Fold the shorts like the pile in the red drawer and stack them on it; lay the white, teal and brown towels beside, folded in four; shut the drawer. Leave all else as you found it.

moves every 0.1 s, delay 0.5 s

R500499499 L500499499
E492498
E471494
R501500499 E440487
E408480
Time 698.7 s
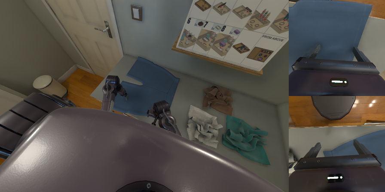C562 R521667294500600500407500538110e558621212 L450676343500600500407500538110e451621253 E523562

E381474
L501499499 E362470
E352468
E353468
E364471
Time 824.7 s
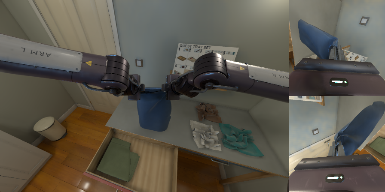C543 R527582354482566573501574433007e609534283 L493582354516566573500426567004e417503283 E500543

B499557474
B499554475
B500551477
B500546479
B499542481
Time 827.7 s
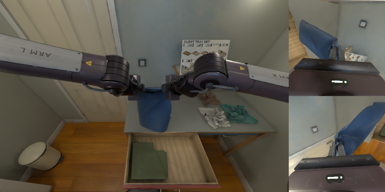C543 R527582354482566573501574433007e609534282 L493582354516566573500426567004e417503283 E500543

hold
hold
hold
hold
hold
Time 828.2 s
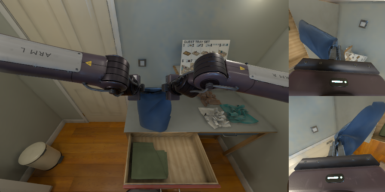C543 R527582354482566573501574433007e609534282 L493582354516566573500426567004e417503283 E500543

hold
hold
hold
hold
hold
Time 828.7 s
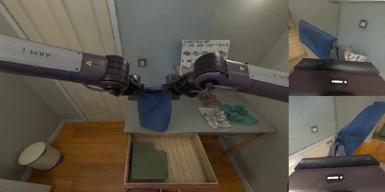C543 R527582354482566573501574433007e609534282 L493582354516566573500426567004e417503283 E500543

hold
hold
hold
hold
hold
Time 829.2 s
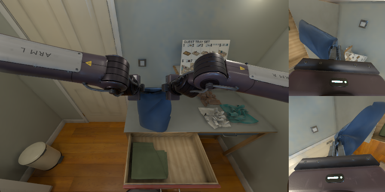C543 R527582354482566573501574433007e609534282 L493582354516566573500426567004e417503283 E500543

hold
hold
hold
hold
hold
hold
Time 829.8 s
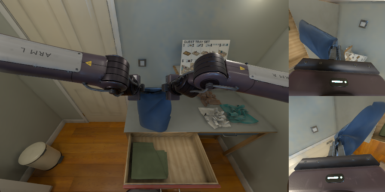C543 R527582354482566573501574433007e609534282 L493582354516566573500426567004e417503283 E500543

R496502490500500500500 L495503491
R492505483499500500500 L492506483499500500500
R490506480 L490506480
R489506480499500500500 L490506480499500500500
R490507480 L490507480
R491507480499500500500 L491507481499500500500e493500496
R491507481e491491505 L491507481e494499495
R491506481499500500500e490484503 L491507481499500500500
R491506480e489483503 L491507480
